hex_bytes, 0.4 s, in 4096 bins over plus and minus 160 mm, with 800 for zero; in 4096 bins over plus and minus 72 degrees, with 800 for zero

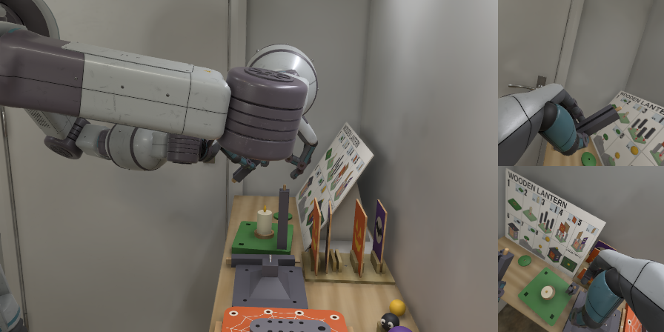R 88 342 1211, -39 91 14, 92 38 6, 38, tips 21 18 153, 21 98 155, 9 54 93. L 10 385 1415, 76 59 28, 10 32 -94, 20, tips 21 -37 153, 29 -76 154, 6 -77 154. Base. Camera 1414, 1 27 96, 100 -2 0

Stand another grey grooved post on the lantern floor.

C837EE7358BE83C7D6ADE8008008008008008008008008008318407B38088267FCF4E800800800800800800800800800800800800
